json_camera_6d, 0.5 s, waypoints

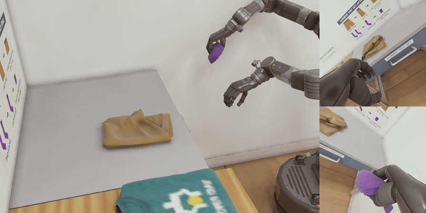R 282 -266 1999, -6 86 50, -100 -6 -1, 5, tips 21 42 122, 30 61 126, 5 61 126, -13 57 122, -28 57 109. L 325 -16 1745, -24 87 42, 94 11 31, 44, tips 15 -18 124, 21 -77 125, 4 -78 125, -13 -77 122, -28 -80 109. Base. Camera 1746, -5 -86 -50
{"right": {"position": [0.282, -0.266, 1.999], "rotation": [-0.019, 0.501, -0.865, -0.998, -0.059, -0.012], "gripper": 0.005, "thumb": [0.021, 0.042, 0.122], "index": [0.030, 0.061, 0.126], "middle": [0.005, 0.061, 0.126], "ring": [-0.013, 0.057, 0.122], "little": [-0.028, 0.057, 0.109]}, "left": {"position": [0.325, -0.016, 1.745], "rotation": [-0.224, -0.476, 0.851, 0.944, 0.110, 0.310], "gripper": 0.044, "thumb": [0.015, -0.018, 0.124], "index": [0.021, -0.077, 0.125], "middle": [0.004, -0.078, 0.125], "ring": [-0.013, -0.077, 0.122], "little": [-0.028, -0.080, 0.109]}, "base": [0.000, 0.000, 0.000]}

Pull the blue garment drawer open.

{"right": {"position": [0.281, -0.265, 2.000], "rotation": [-0.017, 0.501, -0.865, -0.998, -0.057, -0.014], "gripper": 0.000, "thumb": [0.022, 0.080, 0.098], "index": [0.020, 0.038, 0.114], "middle": [0.005, 0.047, 0.119], "ring": [-0.013, 0.055, 0.121], "little": [-0.028, 0.057, 0.109]}, "left": {"position": [0.256, 0.004, 1.804], "rotation": [-0.220, -0.477, 0.851, 0.879, 0.281, 0.385], "gripper": 0.036, "thumb": [0.015, -0.026, 0.123], "index": [0.021, -0.072, 0.125], "middle": [0.004, -0.076, 0.125], "ring": [-0.013, -0.074, 0.122], "little": [-0.028, -0.076, 0.109]}, "base": [0.000, 0.000, 0.000]}
